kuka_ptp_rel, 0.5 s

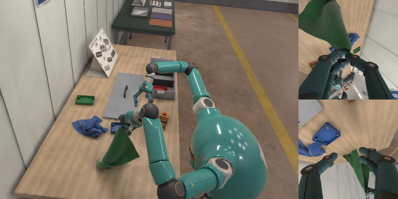R joints 138 108 -91 113 135 -68 -120, 464 -252 178, 17 60 -78, -89 43 14, 51, tips 0 -34 145, 12 33 147, -12 33 146. L joints 136 75 -58 108 -77 77 58, 526 76 314, 48 -48 -74, 81 -8 58, 0, tips 0 2 145, 12 -5 148, -12 3 144. Torso joints 336. Base. Camera 421 941 1087, 0 -81 -58, -99 -6 8

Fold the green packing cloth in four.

R: PTP_REL {A1 -3.81, A2 -2.42, A3 -1.20, A4 -1.25, A5 8.70, A6 6.24, A7 -15.40}
R: GRIP(50.6)
L: PTP_REL {A1 0.41, A2 1.67, A3 2.80, A4 -2.35, A5 5.16, A6 -2.47, A7 13.50}
